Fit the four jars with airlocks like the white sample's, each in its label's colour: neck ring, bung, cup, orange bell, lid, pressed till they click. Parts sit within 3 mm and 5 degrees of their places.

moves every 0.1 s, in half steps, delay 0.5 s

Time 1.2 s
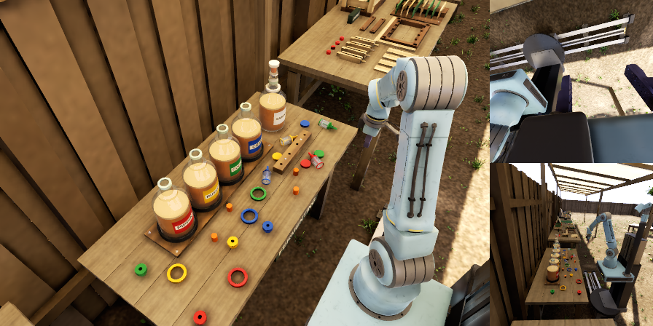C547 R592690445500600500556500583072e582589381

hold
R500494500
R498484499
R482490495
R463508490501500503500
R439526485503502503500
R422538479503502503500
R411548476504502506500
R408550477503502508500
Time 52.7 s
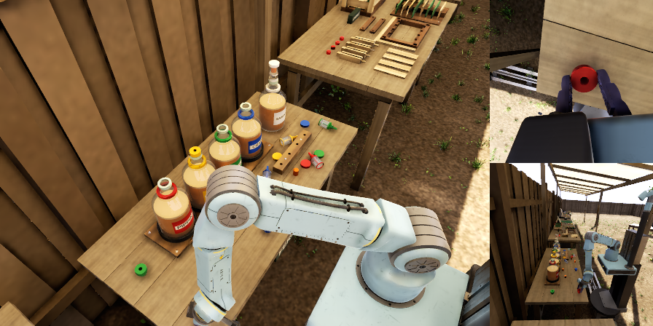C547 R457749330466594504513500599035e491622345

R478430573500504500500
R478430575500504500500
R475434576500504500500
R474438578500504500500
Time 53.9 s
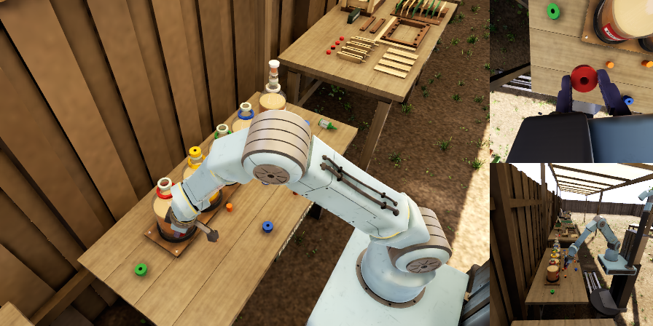C547 R445702375467594507521500598035e509593346

R466474571499502502500
R478490547
R488502525
R495504509
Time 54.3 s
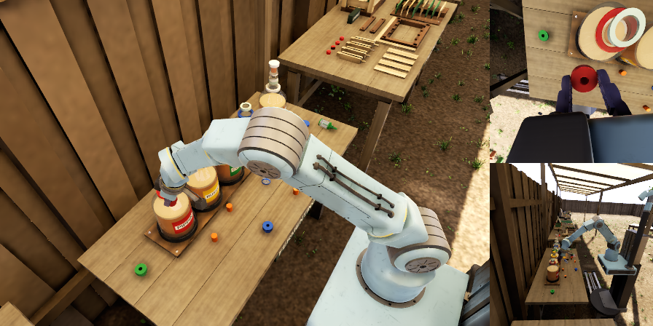C547 R437691393467594508523500597035e508595351

hold
R500500500
hold
R500502500
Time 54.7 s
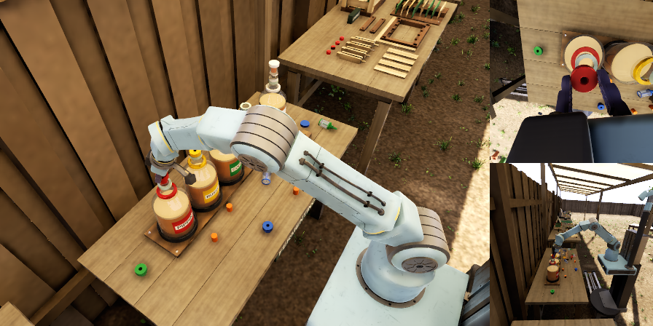C547 R430685408467594508525500597035e505600359

R499508502
R501518503
R501524503
R500524500
R500524500
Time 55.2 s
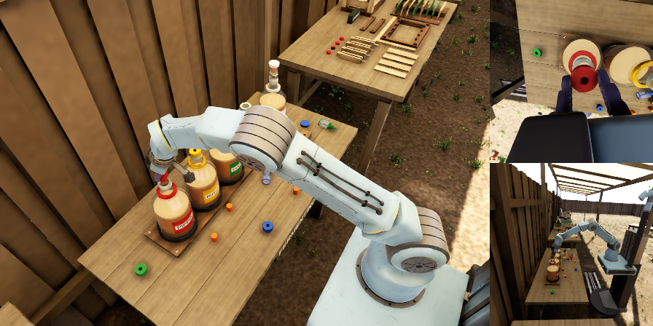C547 R429686409466594508525500597035e504601360

R502526501
R502528501
R500528500
R500528500
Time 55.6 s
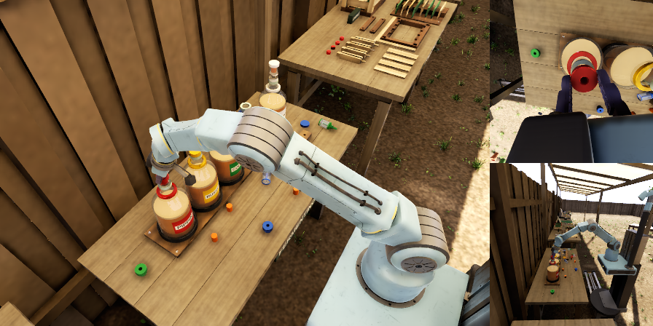C547 R429690410466594508525500597035e503603361

R500538500
R500540500
hold
hold
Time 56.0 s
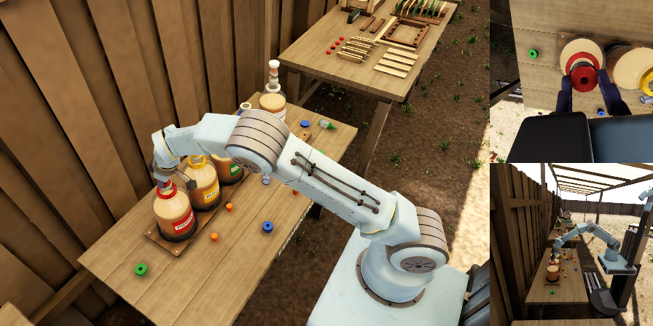C547 R429695410466594509525500597035e502605362

R500520500
R500506500
R500502500
R500502500497502497515
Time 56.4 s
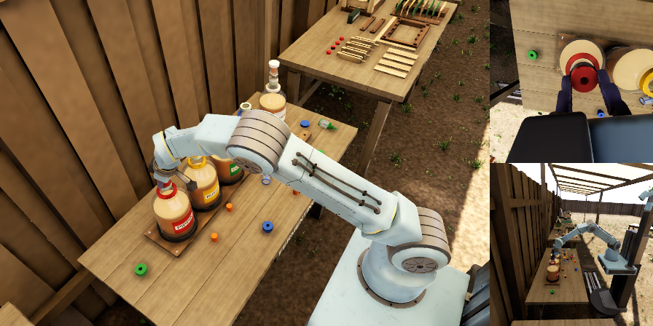C547 R429695409465593510525499597035e502605362

R500500500
hold
hold
R500498500
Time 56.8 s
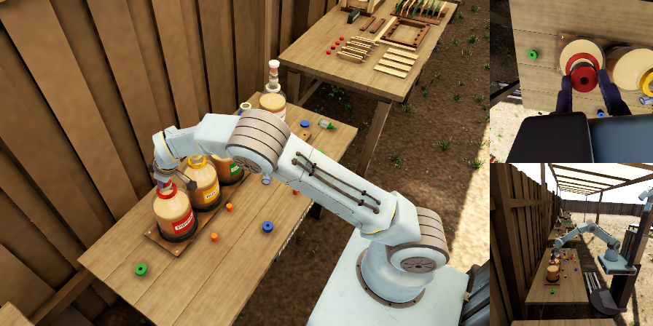C547 R429695410465593510525499597035e502605362

R501496496e497500490
R501494492
R506490490
R511482489
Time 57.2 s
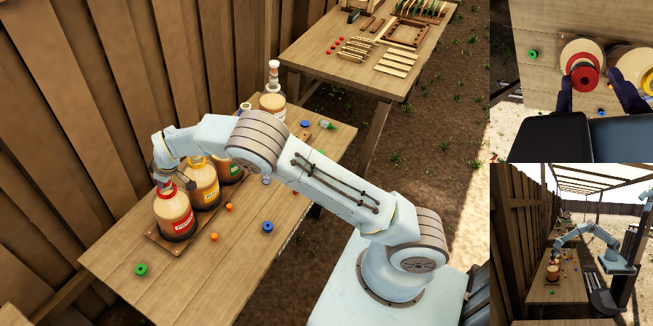C547 R429695409467594509526500597050e502605362

R507470471
R497468447
R485480428
R476502418
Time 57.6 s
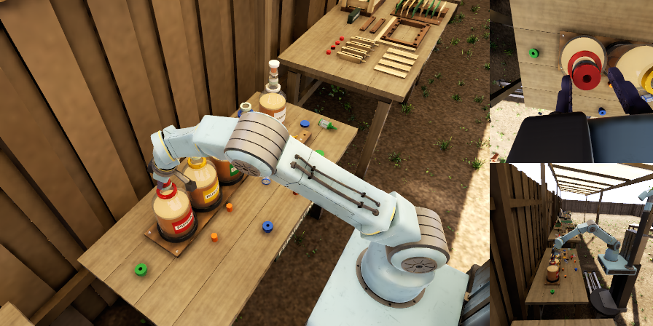C547 R430694408467594509526500597050e502605361

R466530416
R459556422500502500500
R459574435
R461582444
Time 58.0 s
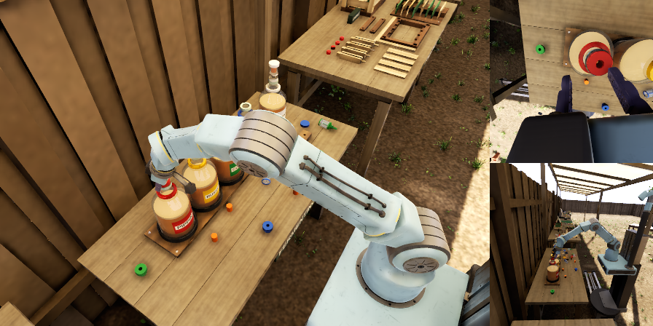C547 R430688400467594509526500597050e504600356

R462588453
R464592460500502500500e461580474
R464594465
R467594468
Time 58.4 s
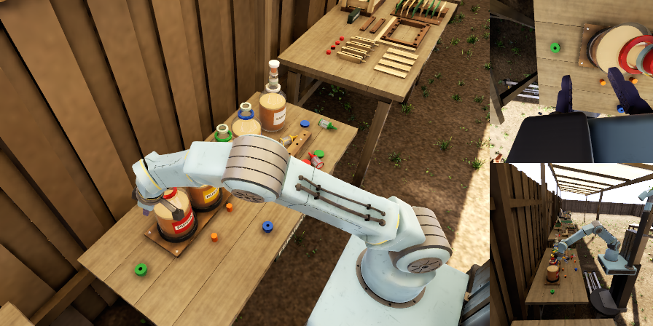C547 R423696383467594509527500596050e501604345

R468598473500502500500
R467598474
R471590480
R477576487
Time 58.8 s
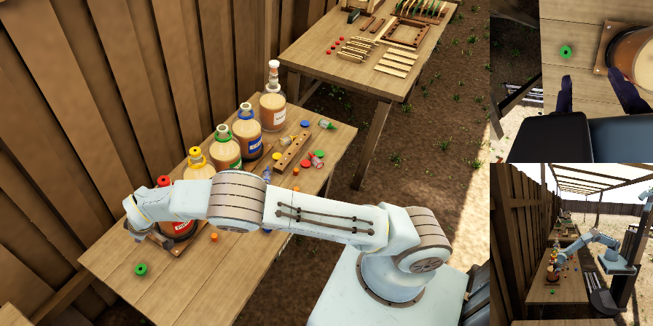C547 R415716373467594509527500596050e492619339

R486554492
R493536495
R498516499
hold
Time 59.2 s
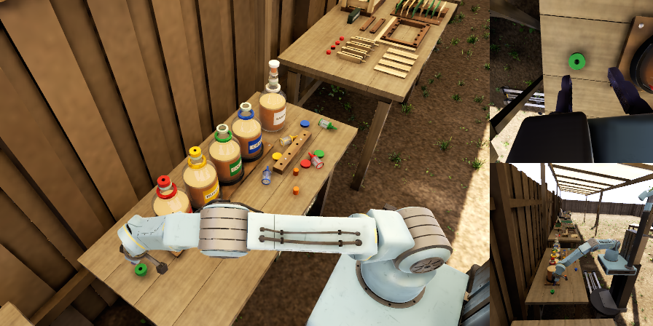C547 R408737367468594510528500596050e486639337

hold
hold
R500514500
R500530500
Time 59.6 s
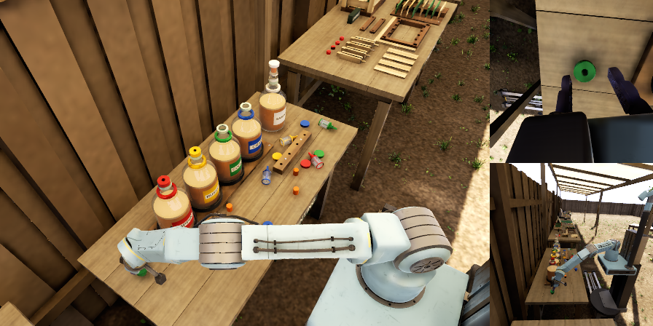C547 R405748365468594510528500596050e484652337

R499536502
R499532502500500500472
R501518503
R501506503
hold
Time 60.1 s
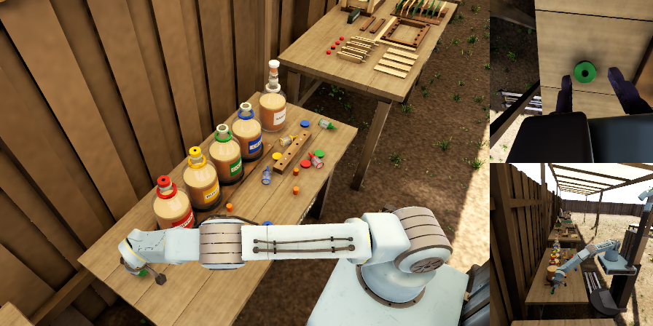C547 R405749365467594510528500596050e484653337

hold
hold
R500498500
R499488502
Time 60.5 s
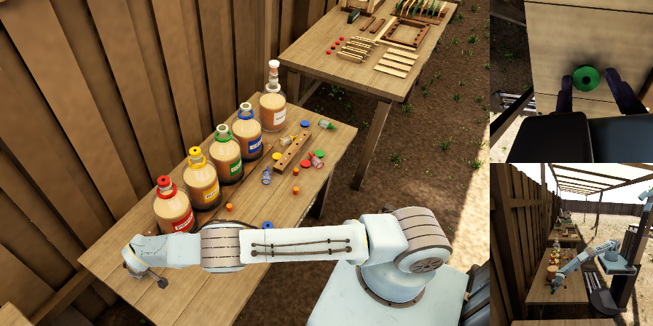C547 R405755365468594510528500596041e484659338

R501474503
R506456511
R513440522500502500500
R519422535e507428505
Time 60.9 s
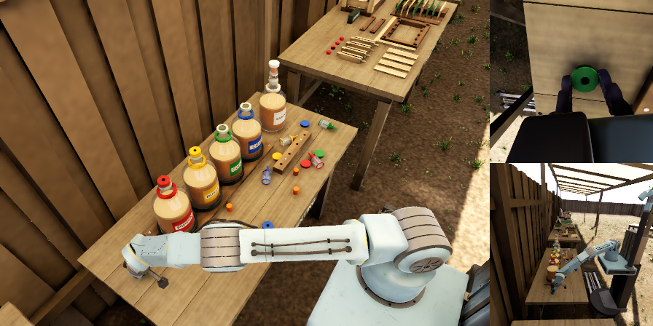C547 R405755366467594510528500596036e484659339

R521410540500502500500e514416508
R522404543500504500500
R523402545
R523402545500504500500
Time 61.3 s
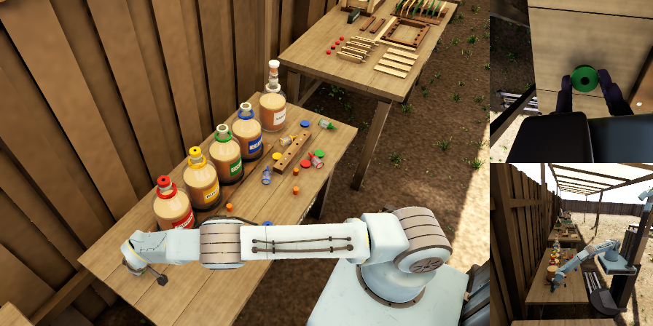C547 R406750367467594510528500596036e484653339

R523404545
R524404548501504498500
R523404547
R523404545500504500500
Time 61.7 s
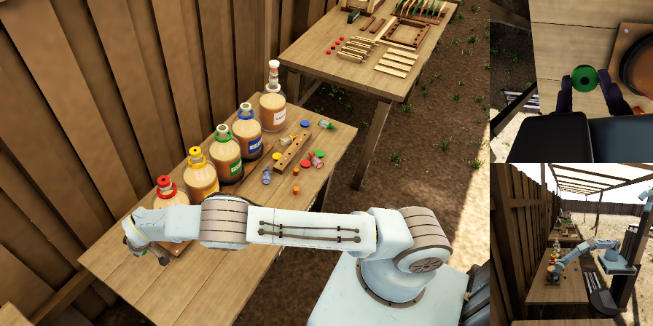C547 R410731375467594510530500595036e486636341

R524404548e529446513
R522414543
R517424539500502500500
R513452528
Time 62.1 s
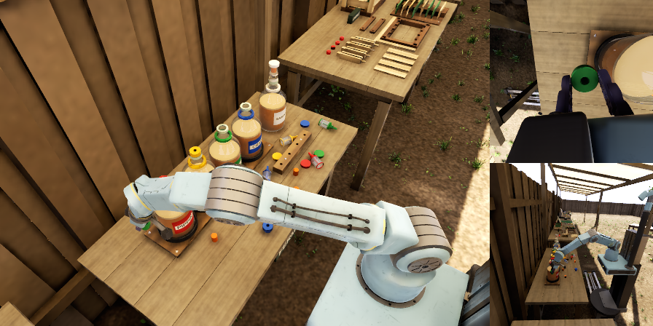C547 R415710385467594511533500594036e492620345

R509478516
R502496505
hold
hold
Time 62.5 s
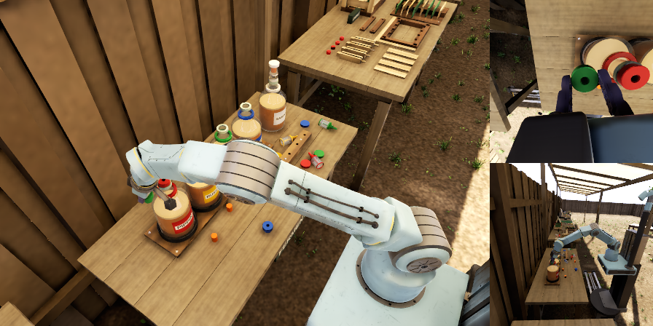C547 R420690395468594512535500594036e498608348

R500502500
hold
R500500500
B500498500
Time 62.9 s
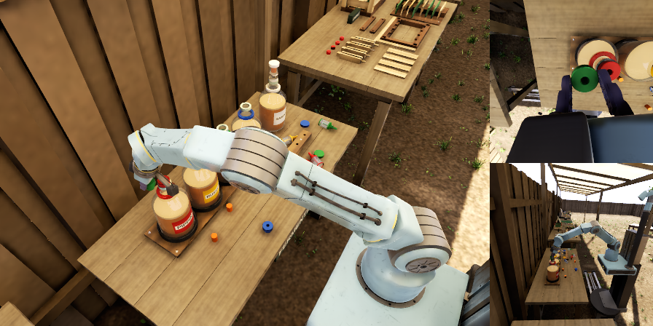C547 R422683399468594512535500594036e501604350

B500491500
B500480500
B500469500
B500461500
B500453500
B500446500
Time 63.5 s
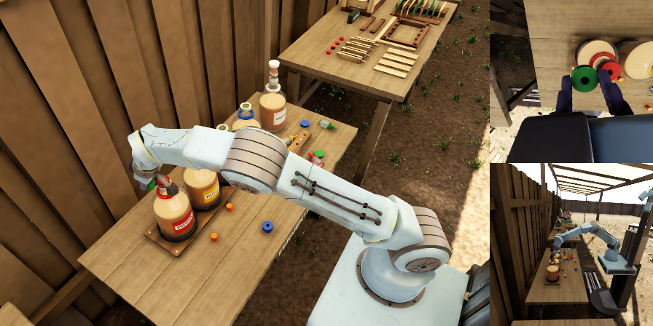C547 R422683399468594512535500593036e501604350

B500439501
B500436501
B500434500
B499435500
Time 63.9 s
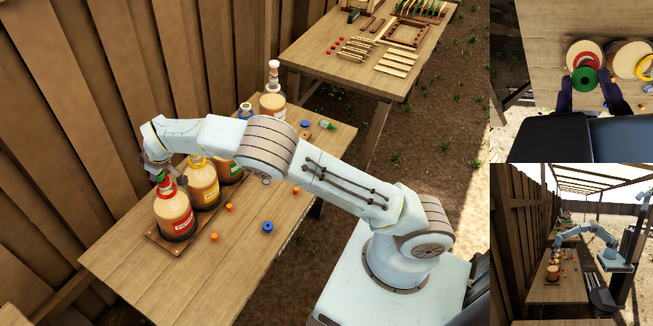C547 R428683409468594512535500593036e507604360

B499435500
B500439500
B500444500
B500451501
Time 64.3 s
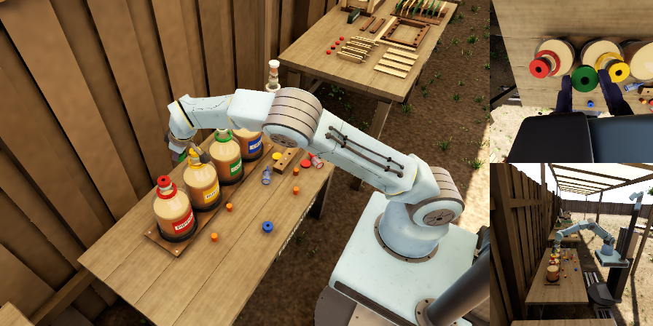C547 R443683430468594512535500594036e521604381

B500457501
B500466500
B500475500
B500485500
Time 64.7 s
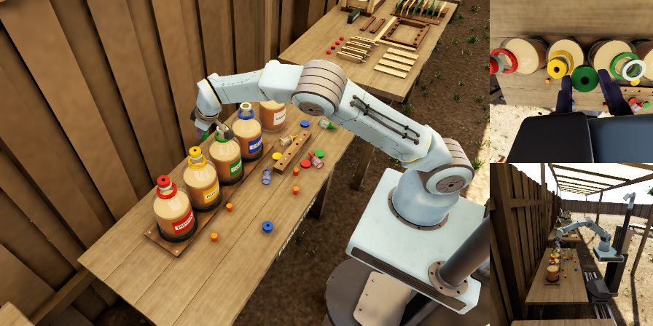C547 R459683453468594512535500594036e537604404

hold
hold
R499516497 B500500500
R500530500
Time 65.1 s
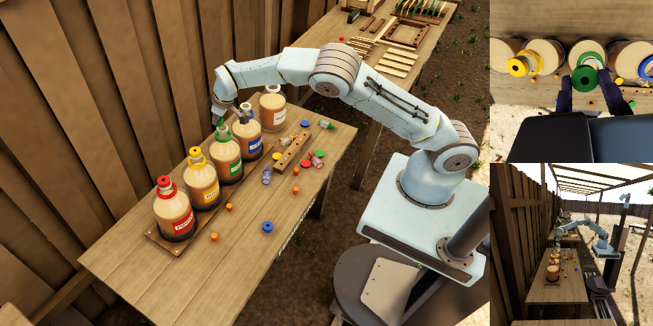C547 R469683469468594512535500594036e548604420

R500530500
R501522498
R500516500
R499518502
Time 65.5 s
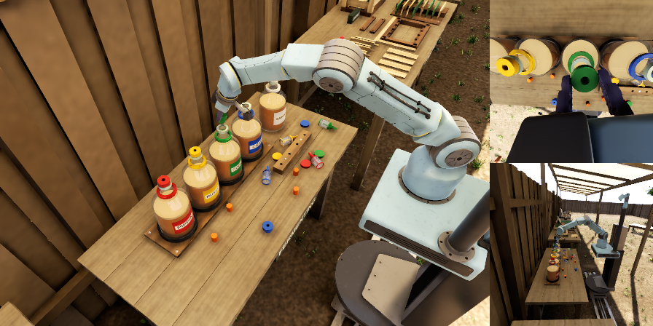C547 R471683472468594512535500594036e550604423

R500522500
R503524499
R502526501
R499528502
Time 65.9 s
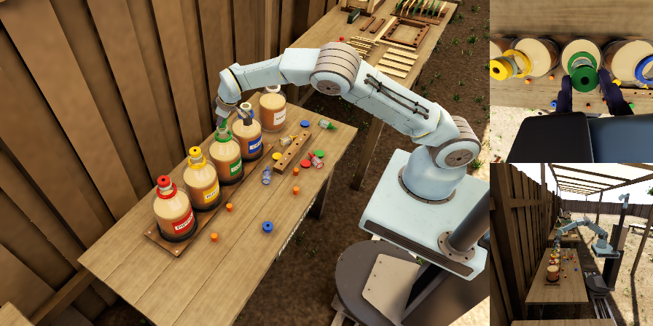C547 R471689472468594512535500594036e549607424

R501530503
R501538503
R501540503
hold
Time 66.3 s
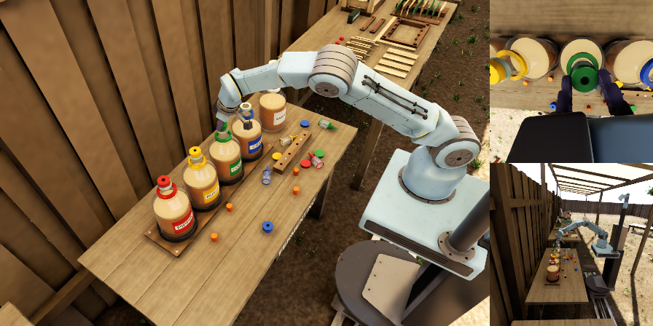C547 R471693472468594512535500594036e548608424

hold
R501522503
R501506503
R501502503
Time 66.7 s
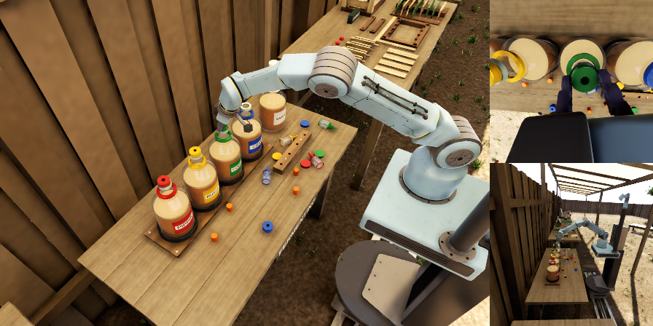C547 R471695471466593513535499594036e547609424

R501502503496500499513
R501500503
R501500503498500499500
hold
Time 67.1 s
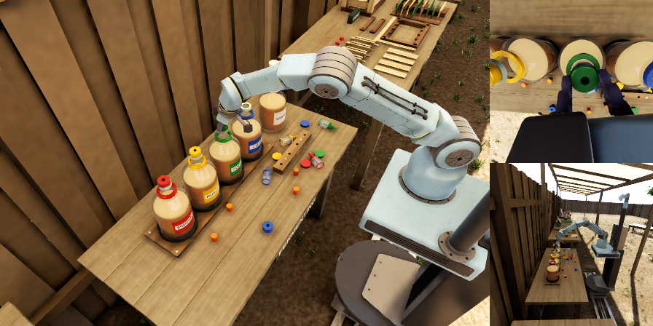C547 R471695472467593514535499594036e547609424

hold
R501498498
R502496494
R511488489
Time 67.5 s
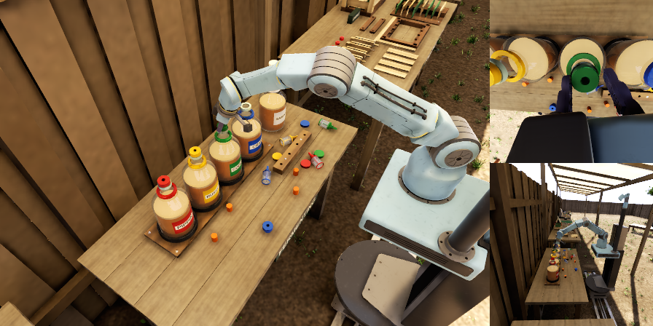C547 R471695471467594512535500594049e547609424

R522486483
R539494466500498500500
R551510445500496500500e526458465
R562524429500494500500
R565536420501494498500
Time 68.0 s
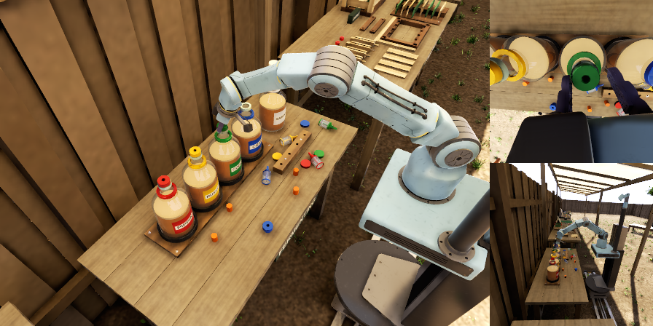C547 R471694471467594512535500594050e548609424

R564544417501494498500
R558548417500492500500
R555554418500492500500
R552554419500492500500
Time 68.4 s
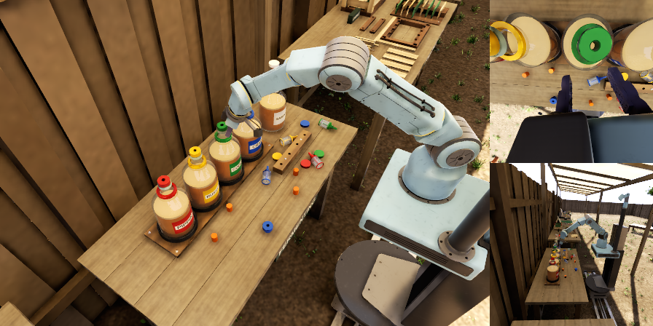C547 R480695462467594512534500594050e552601419

R548560420499492497500
R545564421499492497500
R540570419500492500500
R535572421500492500500
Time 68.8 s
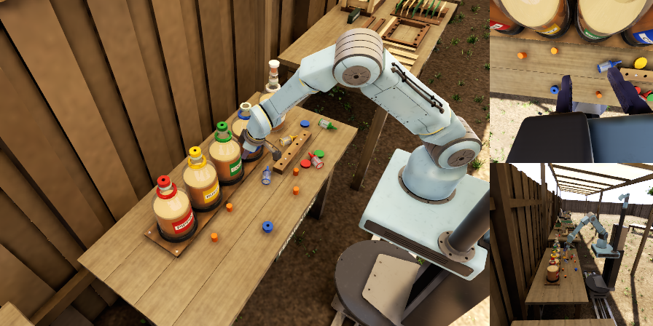C547 R494704444466594510528500596050e557594414

R527576425500492500500e461556524
R519580428500492500500e456568515
R512584440500494500500e453578499
R505584448500494500500
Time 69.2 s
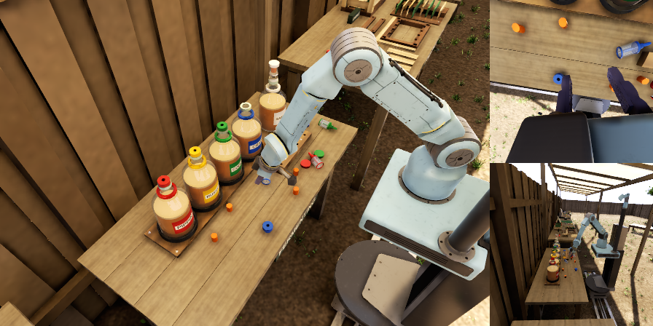C547 R504718426467594508523500597050e557595417

R500568468
R499546487
R499524497
R498508499
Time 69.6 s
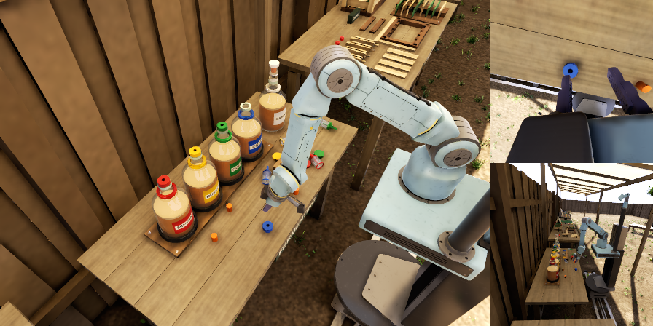C547 R510735411466594507517499598049e549607421

hold
hold
R503514499
R506528496
